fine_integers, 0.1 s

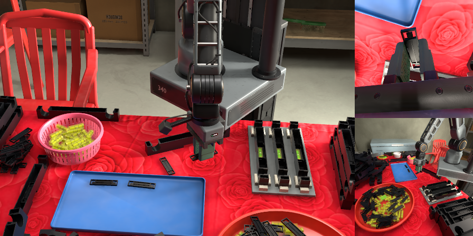R 335 249 99, 1 0 -100, -38 -93 -1, 17. Base. Camera 1058 826 866, -60 -55 -58, -68 73 0
33528,24866,9881,-30761,6039,-157,1683,0,0,0

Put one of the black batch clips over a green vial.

30465,25977,10272,-31083,3601,-39,19,2,3,2
